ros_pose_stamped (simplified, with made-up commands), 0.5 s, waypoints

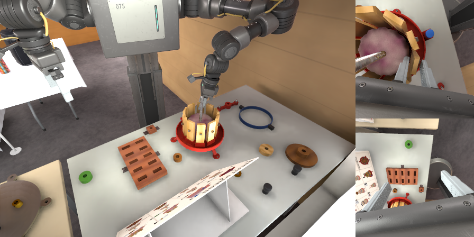R 460 -280 380, 0 0 -100, -84 -54 0, 110. L 365 212 150, -7 -23 -97, -95 30 0, 25. Base. Camera 1011 -44 669, -74 16 -65, 24 97 -3
right_pose: {position: {x: 0.4596, y: -0.2799, z: 0.3802}, orientation: {x: -0.877, y: 0.481, z: -0.001, w: 0.000}}
right_gripper: {position: 0.1100}
left_pose: {position: {x: 0.3646, y: 0.2124, z: 0.1498}, orientation: {x: 0.586, y: -0.802, z: 0.071, w: 0.097}}
left_gripper: {position: 0.0249}
base: {forward: 0.0000, left: 0.0000, turn_left: 0.000}

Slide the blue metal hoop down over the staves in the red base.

right_pose: {position: {x: 0.4596, y: -0.2801, z: 0.3801}, orientation: {x: -0.877, y: 0.481, z: -0.001, w: 0.000}}
left_pose: {position: {x: 0.3597, y: 0.2353, z: 0.1974}, orientation: {x: 0.624, y: -0.772, z: 0.076, w: 0.093}}
left_gripper: {position: 0.0279}
base: {forward: 0.0001, left: 0.0000, turn_left: 0.000}
